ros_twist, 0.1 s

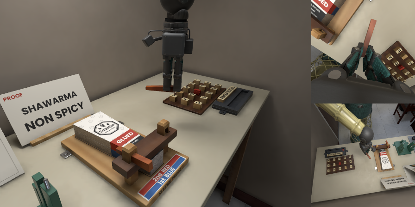R 745 -21 154, 0 0 -100, 46 -89 0, 11. Camera 456 427 361, 55 -70 -46, -78 -62 1

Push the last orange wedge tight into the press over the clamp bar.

twist: {linear: {x: -0.231, y: 0.190, z: 0.006}, angular: {x: -0.01, y: 0.01, z: -1.11}}
gripper: {position: 0.000}
